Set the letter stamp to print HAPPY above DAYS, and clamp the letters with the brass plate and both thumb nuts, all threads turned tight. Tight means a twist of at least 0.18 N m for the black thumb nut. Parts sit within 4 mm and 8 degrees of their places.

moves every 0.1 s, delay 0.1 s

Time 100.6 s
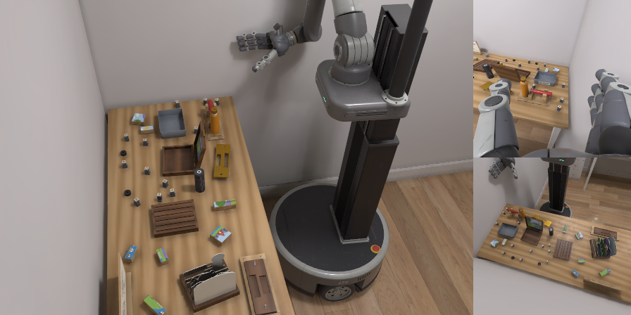C545 R520788690407524471468494595152t500408676i530590678m500590678r470590678e592675694

hold
Ri500503499r500503499
Ri500513494r500513494
Ri500520490r500520490
Ri500528482r500528482
Ri500522485r500522485
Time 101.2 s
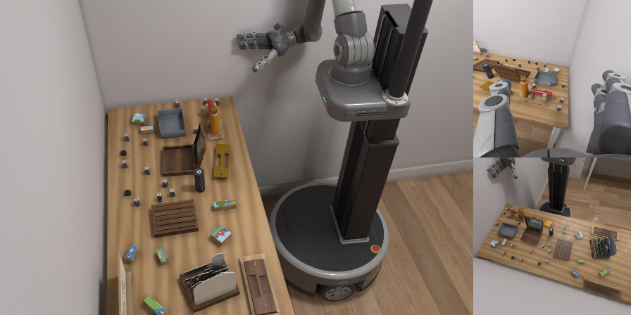C545 R520788689408524470468494595152t500408676i530605671m500590678r470602673e592675694

Ri500514490
Ri500514489r500517487
Ri500513489r500518486
Rt500501500i500515487m500499500r500519485
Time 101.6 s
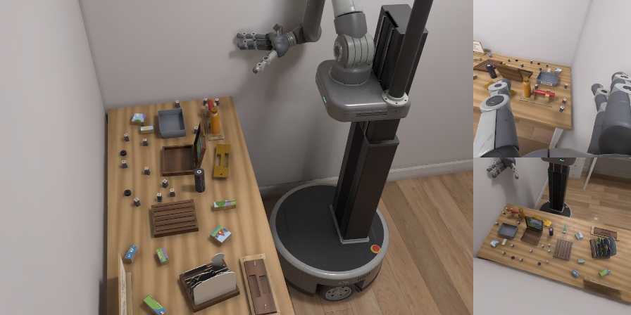C545 R520788687408524469466495594152t500407676i530614666m500590678r470609669e592675694

R503498504t500509500i500512490m500491500r500516487
R506495498t500512500i500510491m500488500r500515488
R509493491t500511500m500489500r500513490
R511492484t500509499m500490499
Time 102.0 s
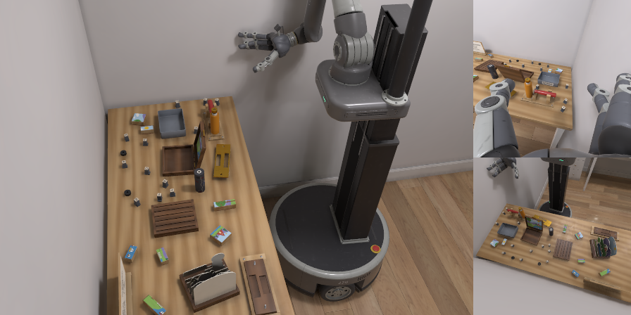C545 R521787685408524469467495594140t500417677i530621660m500580679r470616664e592674693

R508485479501501500500t500507499m500489499
R503473477502500498500t500507500m500489500
R497465482503499495500t500507500m500488500
R492464491504499493500t500507500m500488500
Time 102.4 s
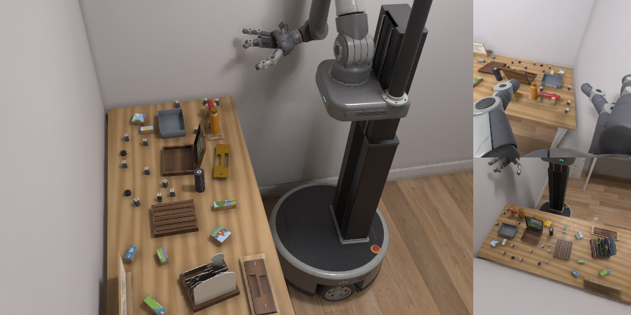C545 R524778677408527471468493594119t500425676i530625657m500567678r470624658e595665685

R489465498505499492500t500508500m500488500
R488467501505499491500t500508500m500488500
R487468500507500489500t500509500m500488499
R486469499509500488500t500509499m500488494
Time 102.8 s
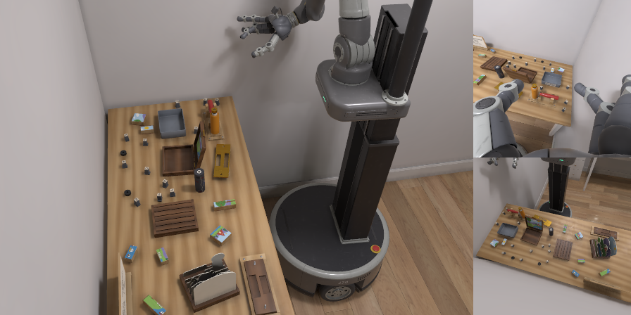C545 R519764676413541472466491594096t500433676i530625657m500553678r470624658e596648658

R486470499509500488500t500509500m500488489
R484470500510501486500t500510500m500487484
R482469499513501484500t500510500m500489487
R481468497514501484500t500510500m500490493
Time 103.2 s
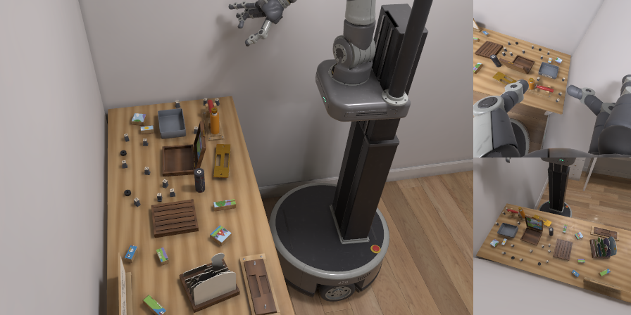C545 R513751676424562481464484592069t500443676i530625657m500536665r470624658e604641631

R480470496515500484500t500511493m500491498
R479472496515500485500t500512488m500494499e506501475
R477473496515500486500t500512484m500495499
R475473492516499487500t500512487m500498500
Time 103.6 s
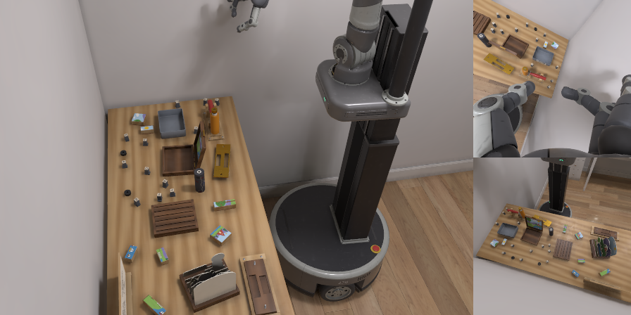C545 R504738674441581497458473587045t500458669i530625657m500526660r470624658e610641616

R472472489517498488500t500510492
R469473485517496493500t500507496
R463475478515491501500t500506499
R463484467512485505500t500505501
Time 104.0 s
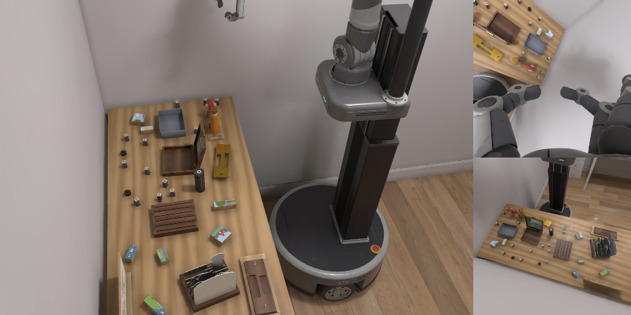C545 R491726669452586515449458575033t500469657i530625657m500525660r470624658e608641613

R468499457508481505500
R478517456503481501500
R489534463497483493500t500501500
R496547473495486487500
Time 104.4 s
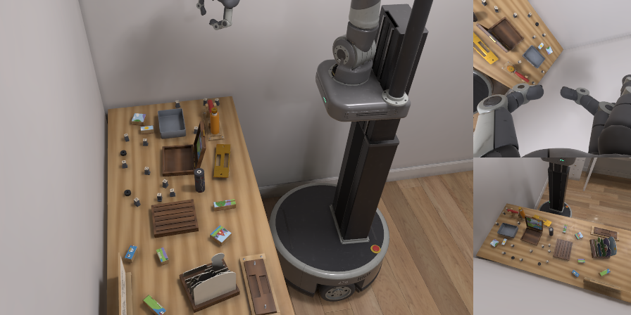C545 R478728651446584509432451555029t500473658i530625656m500525660r470624658e607641616

R499555484497491486500
R500559490500496488500
R501559493502499492500
R501559496502499495500
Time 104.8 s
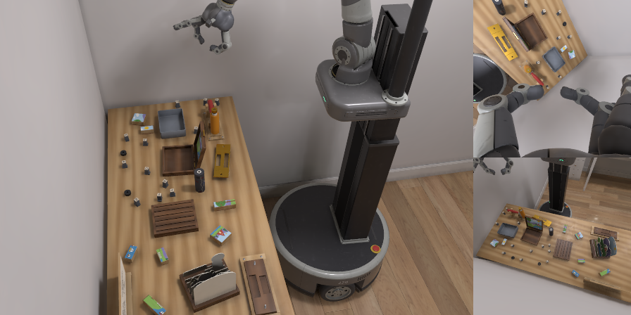C545 R478753644463593502419467548028t500473658i530625657m500525660r470624658e593642631

R502560498502500497500e467513523
R501558499502500498500
R501555499502500499500
R501548499
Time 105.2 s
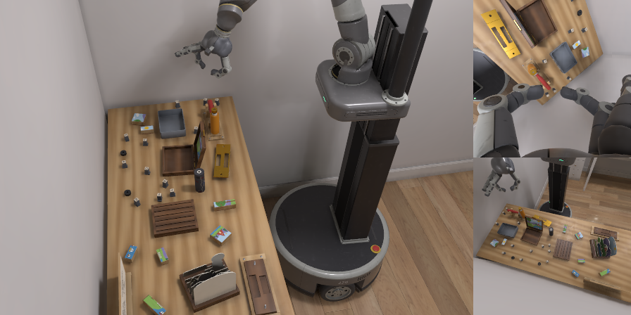C545 R478779643468595504417470546028t500473658i530625657m500525660r470624658e577648641

R501539500
R501529501
R501518501
R501509500
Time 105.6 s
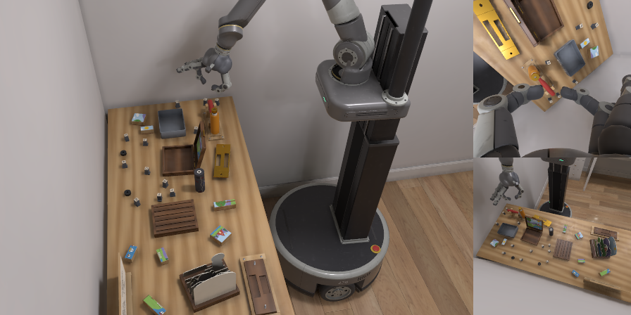C545 R479795643468595504417470546028t500473658i530625657m500525660r470623658e565654643

hold
hold
hold
hold
B500500502
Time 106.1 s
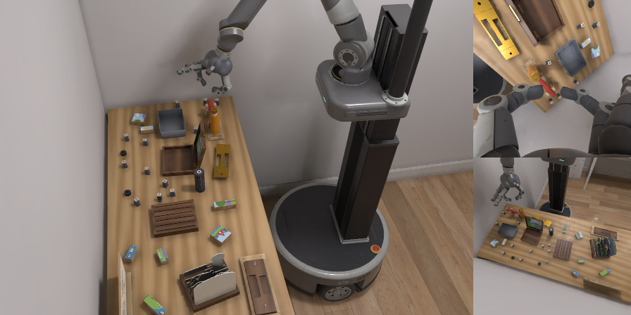C545 R479796643468595505417469546028t500473658i530625657m500525660r470623658e563654642

B500500509
B500500520
R500500499 B500500532
B500500543
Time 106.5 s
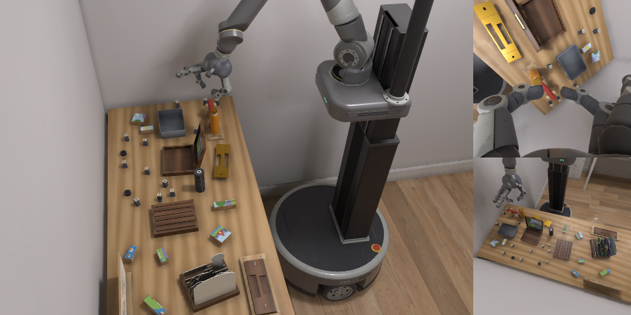C545 R478796637468595503415469543028t500473658i530625657m500525660r470623658e563654641

R500500499 B500500552
R500500499 B500500559
B500500565
R500499499 B500500571
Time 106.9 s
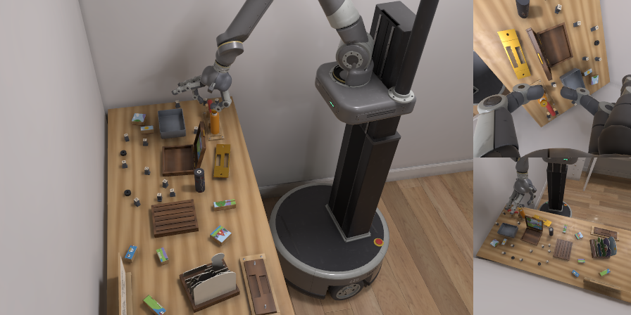C545 R478796612467595498409469528028t500473658i530625657m500525660r470623658e561654631

B500500575
B500500577
B500500577
B500500575
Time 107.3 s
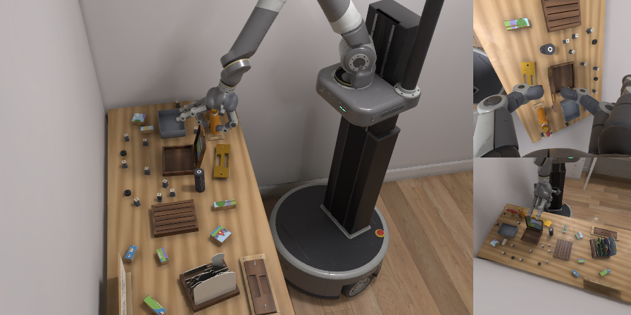C545 R485796578469595491405469506028t500473658i530625657m500525660r470623658e561654616

B500500572
B500500568
B500500561
B500500554
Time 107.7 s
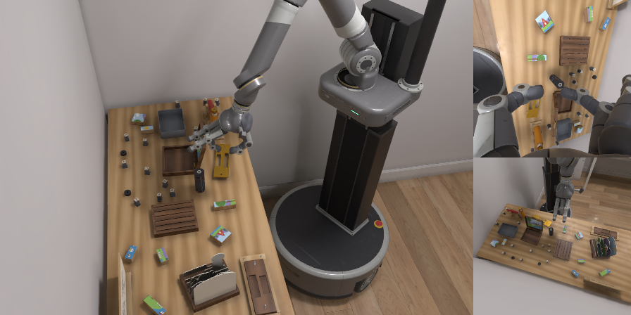C545 R498796549472595484406469485028t500473658i530625657m500525660r470623658e564654602

B500500545
R499500501 B500500535
B500500524
B500500514
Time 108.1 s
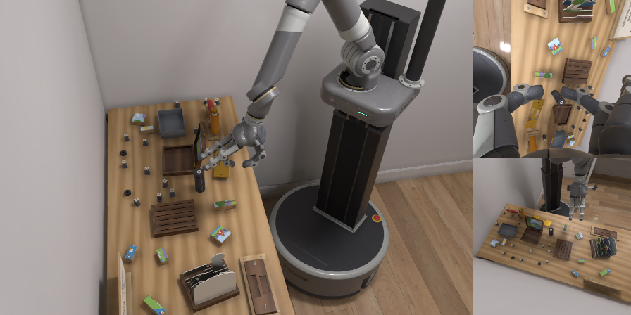C545 R508796533474595481409469473028t500473658i530625657m500525660r470623658e568654594

R499500501 B503500504
B512500500
R499501500 B526500499
R499502498 B540500499
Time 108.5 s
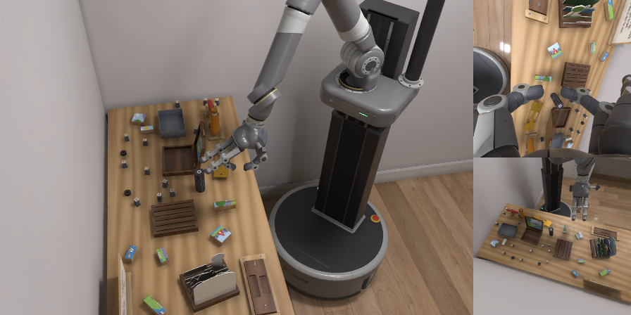C545 R508796529474594480409469472028t500473658i530625657m500525660r470623658e567654591

B551500500
B557500500
B558500500
B556500500
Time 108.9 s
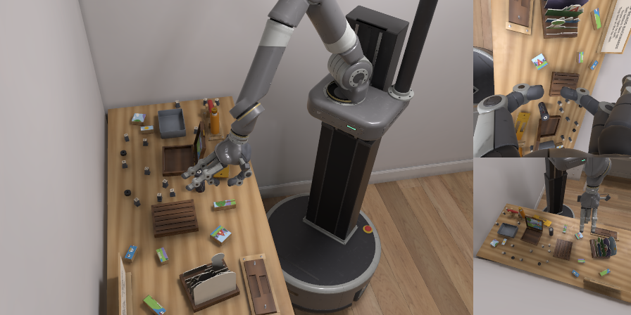C545 R493796511474594480409469472028t500473658i530625657m500525660r470623658e554654574

B550500500
B540500500
B528500500
B514500500
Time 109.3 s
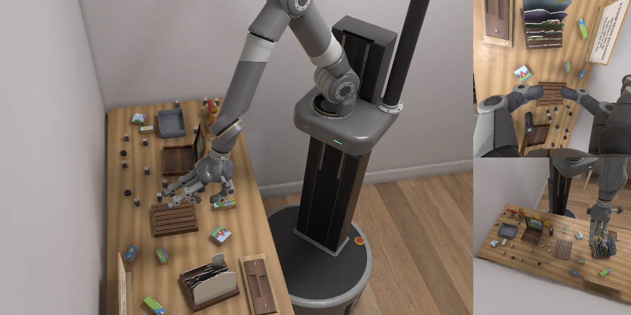C545 R480797494474595480409470472028t500473658i530625657m500525660r470623658e541654557

B503500496
B499500487
B499500474
B500500462
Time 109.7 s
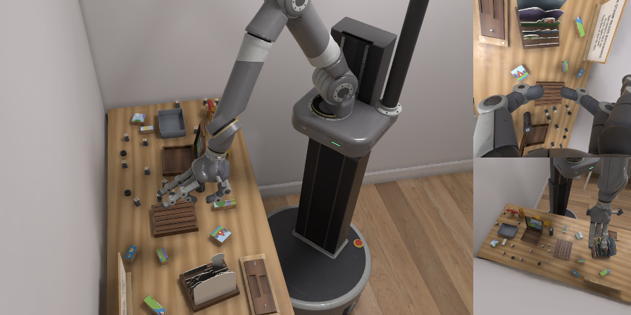C545 R477796496473595481408469474028t500473658i530625657m500525660r470623658e538654555

R498501501 B500500452
B500500444
R500499501500501500500 B500500436
B500500430
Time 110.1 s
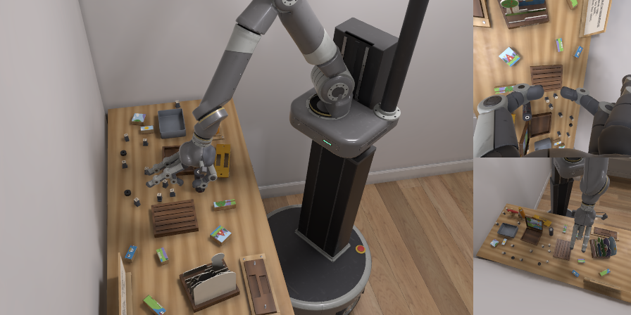C545 R465796516471595485405469489028t500473658i530625657m500525660r470623658e534655563

R500500500 B500500426
B500500425
R500500501 B500500424
B500500426
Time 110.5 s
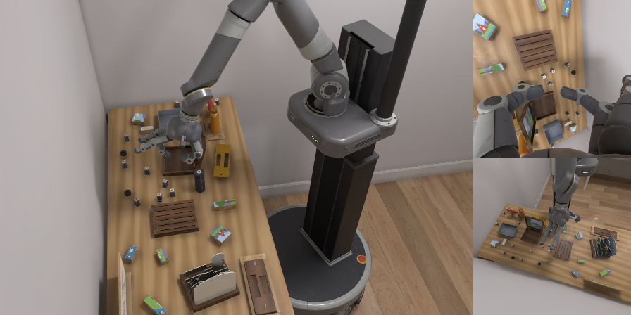C545 R452796547468595493406469512028t500473658i530625657m500525660r470623658e531654577

B500500431
B500500437
B500500444
B500500453
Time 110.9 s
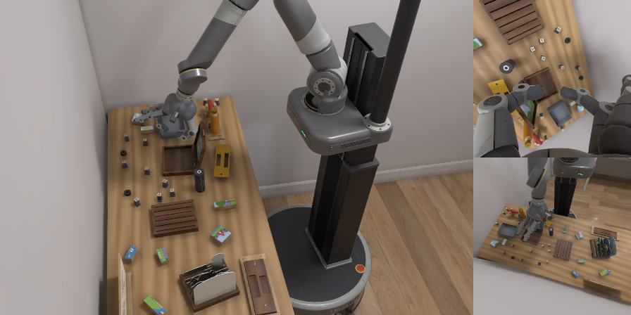C545 R448796578468595499410469531028t500473658i530625657m500525660r470623658e531654591

R500500499 B500500464
B500500475
B500500487
R500500498500499500500
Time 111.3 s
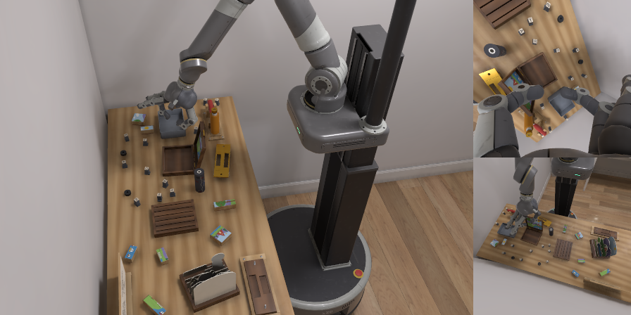C545 R448796593468595502414469540028t500473658i530625657m500525660r470623658e532654598

hold
hold
hold
hold
R498494501
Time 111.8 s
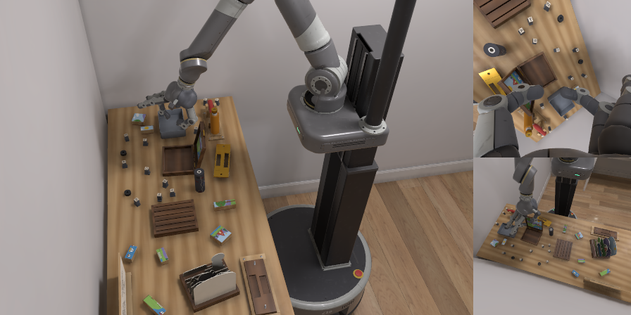C545 R448796592468595502413469539028t500473658i530625657m500525660r470623658e532655599

R493491503499501501500
R482500509497505502500
R471512516497510502500
R461523521497513502500
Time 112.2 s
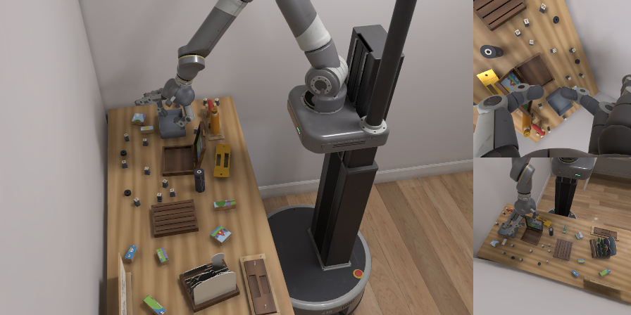C545 R444795594466594501415469543028t500473658i530625657m500525660r470623658e531655601

R457529524498514502500
R457531526498514502500
R458532528497514503500
R459532529497514504500
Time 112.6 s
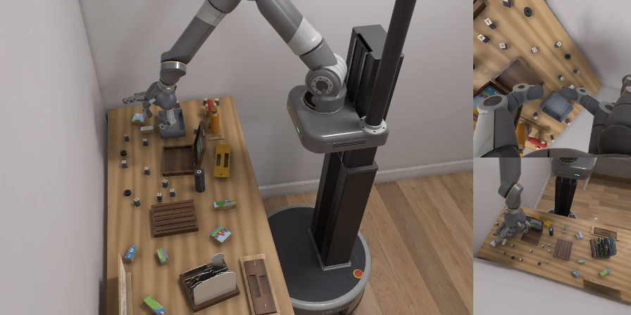C545 R426806604465594505426470560028t500473658i530625657m500525660r470623658e515668603

R459532530497513504500
R460532531496513504500
R461532533494513504500
R464532533491512503500
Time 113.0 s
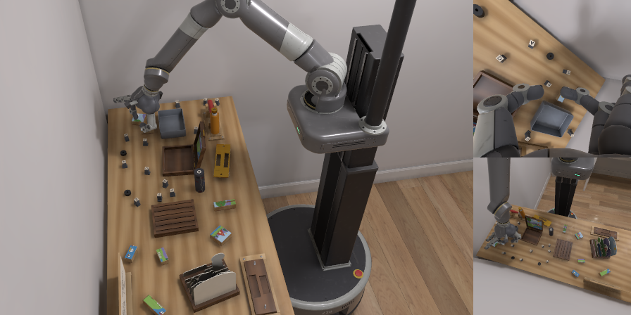C545 R408821618463593507442471576028t500473658i530625657m500525660r470623658e502686609

R467530532489510502500
R473527527488508500500e496555540
R480523521488506499500
R488519514490503500500
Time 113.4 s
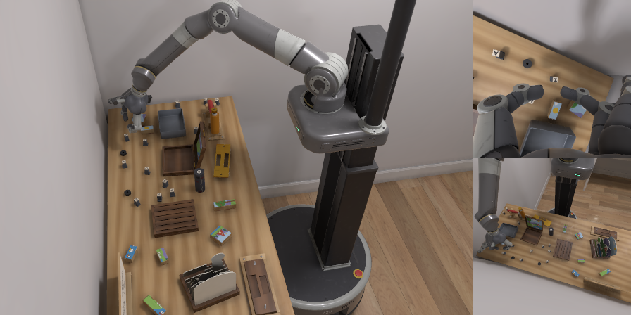C545 R393834630463593498455484588028t500473658i530625657m500525660r470623658e497709624

R494516508494501500500
R497511503
R499505500
R500501499500500501500
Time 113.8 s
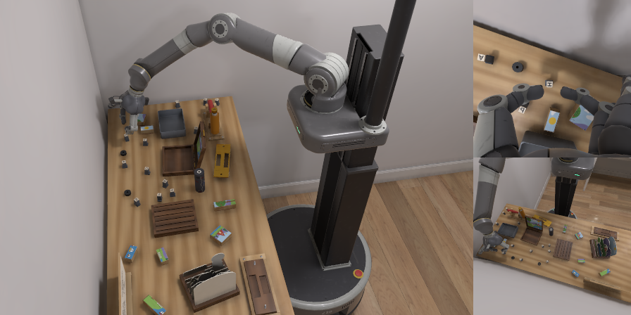C545 R390842635464593490457493590028t500473658i530625657m500525660r470623658e496723630

hold
hold
hold
hold
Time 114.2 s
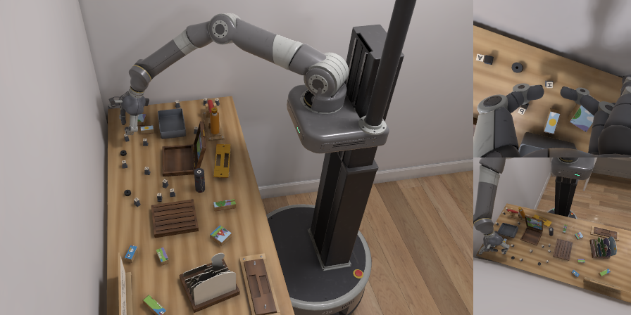C545 R390842634463592490457493590028t500473658i530625657m500525660r470623658e497723630

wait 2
Re501502501
R500499500
hold
Re501501500
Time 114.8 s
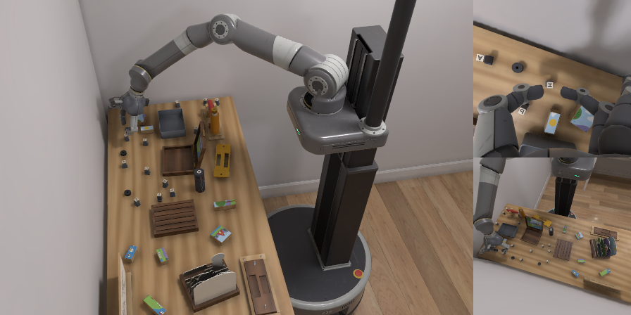C545 R390842634463592490457493590028t500473658i530625657m500525660r470623658e497724631

hold
Re502503500
hold
Re502504500
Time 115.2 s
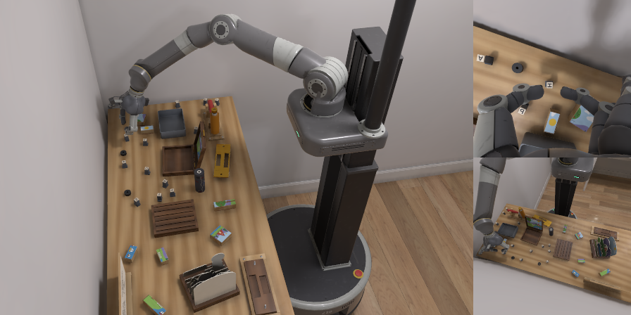C545 R389842634463592490457493590028t500473658i530625657m500525660r470623658e497724631

Re502504500
Re502505500
Re502504500
Re502505500
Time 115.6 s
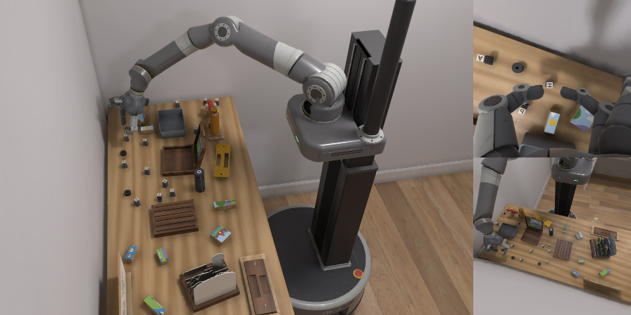C545 R390842634463592490457493590028t500473658i530625657m500525660r470623658e498726631

Re503506500
Re503506499
Re503507499
R500499500e503507499
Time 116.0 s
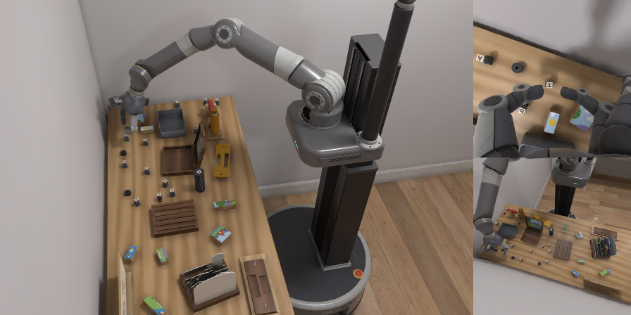C545 R390842634463592490457493590028t500473658i530625657m500525660r470623658e500728630

Re503507499
Re503508499
Re504509499
Re504510498
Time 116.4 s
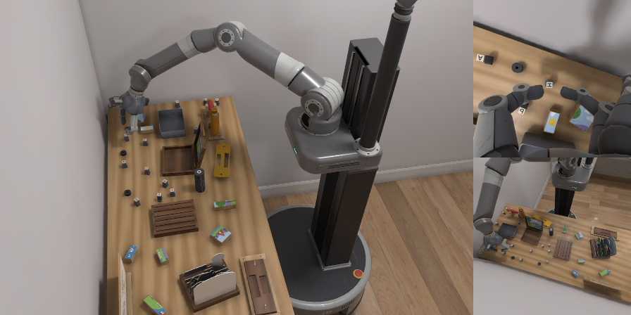C545 R390842635463592490457493590028t500473658i530625657m500525660r470623658e501731630

Re504510498
Re504510498
Re504510498
Re504511498
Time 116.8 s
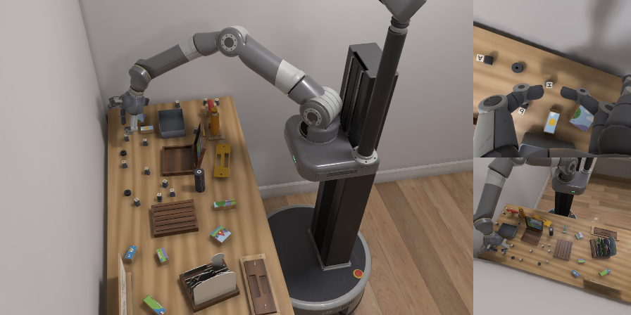C545 R390842635463592490457493590028t500473658i530625657m500525660r470623658e504735629

Re504511498
Re504511498
Re504511497
Re504512497
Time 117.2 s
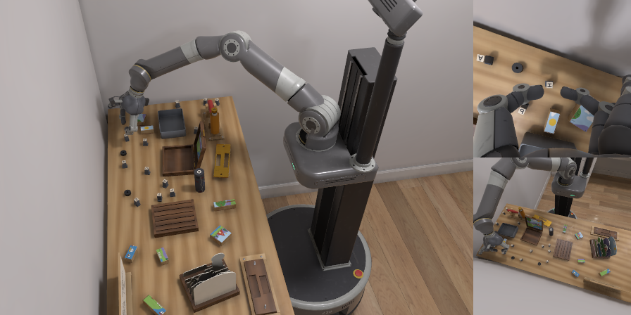C545 R390842634463592490457493590028t500473658i530625657m500525660r470623658e505740628

Re504513497
Re504513497
Re503514497
Re503514497
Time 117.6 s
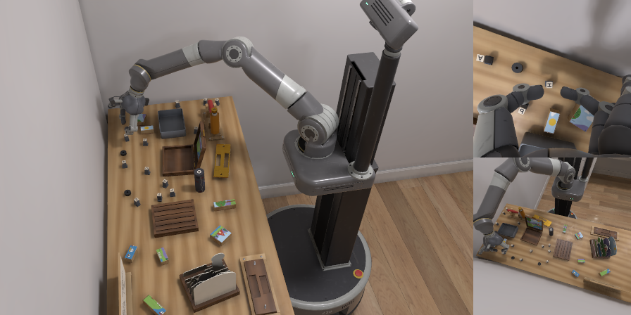C545 R390842634463592490457493590028t500473658i530625657m500525660r470623658e507745627

Re503514497
Re503514497
Re503514497
Re502515497
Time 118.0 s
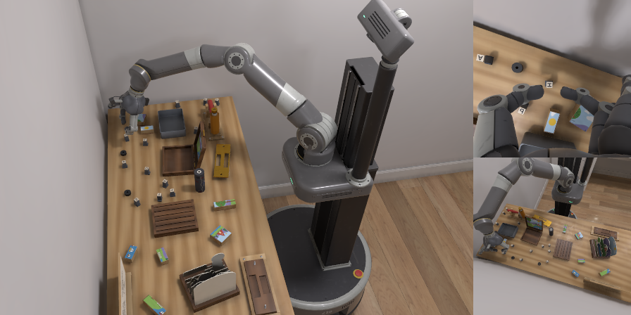C545 R390842635463592490457493590028t500473658i530625657m500525660r470623658e509751626

Re502516497
Re502516497
Re502516497
Re502516497
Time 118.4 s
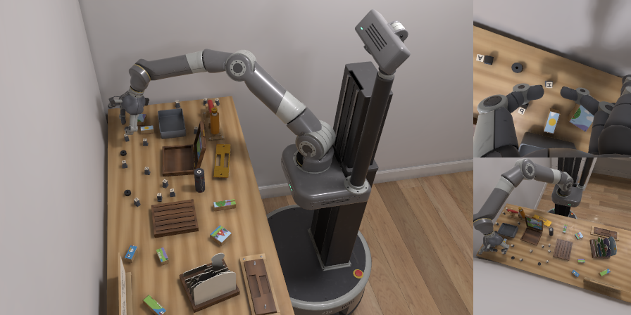C545 R390842634463592490457493590028t500473658i530625657m500525660r470623658e510758624

R500501500e501517497
Re501516497
Re501515497
Re500513497
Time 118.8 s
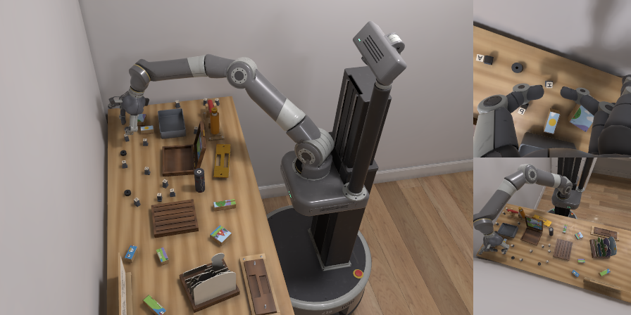C545 R390842634463592490457493590028t500473658i530625657m500525660r470623658e511765623

Re500512498
Re500511498
Re500511498
Re500510498
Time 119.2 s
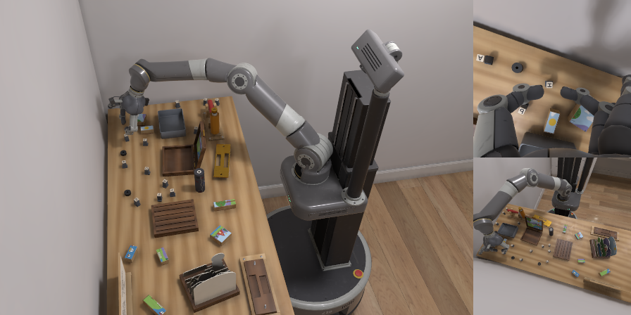C545 R390842634463592490457493590028t500473658i530625657m500525660r470623658e512770622

Re500509499
Re500508499
R500501500
Re499506499
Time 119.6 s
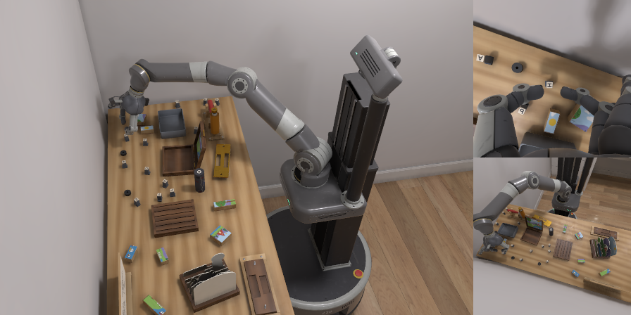C545 R390842634463592490457493590028t500473658i530625657m500525660r470623658e512774621

hold
Re499506499
hold
hold
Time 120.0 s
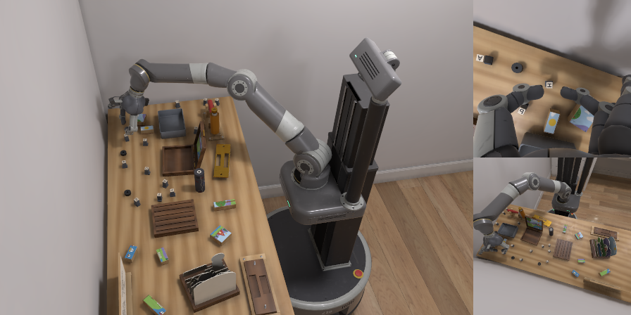C545 R390842634463592490457493590028t500473658i530625657m500525660r470623658e511777621

hold
hold
R500509499500499500500t500502500m500497500
R500517499t500501499i500499501m500497498r500501499
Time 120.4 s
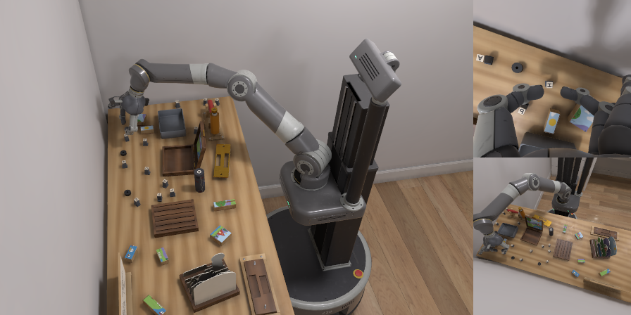C545 R390842634463592490457493590028t500473658i530625657m500525660r470623658e511777621

R499521499t500506497i500496504m500490495r500498502
R499519499500499500500t500501499i500500501m500497499r500501499
R500515499t500505498i500495504m500492497r500499501
R501510500t500499501i500501499m500501502r500502498
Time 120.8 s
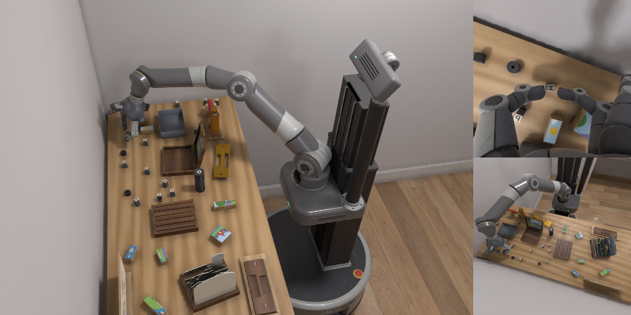C545 R389850634464593489455493589018t500477656i530623658m500518657r470622659e511778622

R500504500i500502498m500504503r500503497
R500501500t500498502i500503497r500503497
Rt500499501i500505496r500504497
Ri500505496
